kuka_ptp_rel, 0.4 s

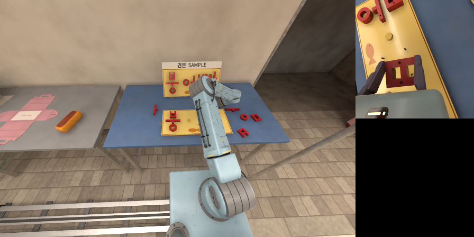R joints -12 68 -56 94 -42 -127 -107, 608 -58 891, 16 76 -63, 98 -22 -1, 59. Torso joints 535. Camera 15 180 1516, 62 -3 -78, -6 -100 0

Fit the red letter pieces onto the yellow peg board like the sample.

PTP_REL {A1 7.46, A2 4.75, A3 2.56, A4 -10.50, A5 -3.01, A6 -5.01, A7 -2.06}
GRIP(49.4)
